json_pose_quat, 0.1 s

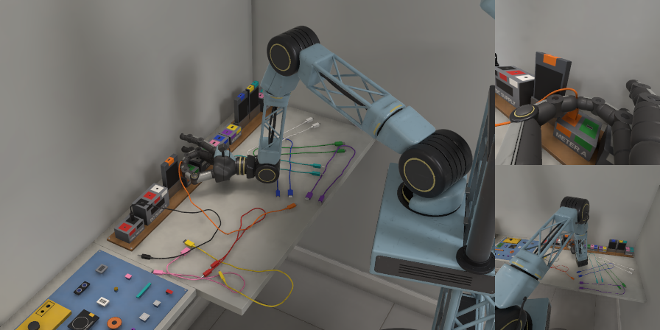R 831 -237 902, 98 20 0, 20 -96 18, 0, tips 0 -12 160, 30 95 176, 0 7 162, -30 94 177. Base. Camera 116 1435 2290, 22 -76 -61, -96 -27 -2
{"arm": {"position": [0.831, -0.237, 0.902], "rotation": [0.007, -0.696, -0.133, -0.705], "gripper": 0.000, "thumb": [0.000, -0.012, 0.160], "index": [0.030, 0.095, 0.176], "middle": [0.000, 0.007, 0.162], "ring": [-0.030, 0.094, 0.177]}, "base": [0.000, 0.000, 0.000]}

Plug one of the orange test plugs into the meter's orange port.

{"arm": {"position": [0.828, -0.238, 0.891], "rotation": [0.006, -0.701, -0.134, -0.700], "thumb": [0.000, 0.011, 0.141], "middle": [0.000, -0.027, 0.132]}}
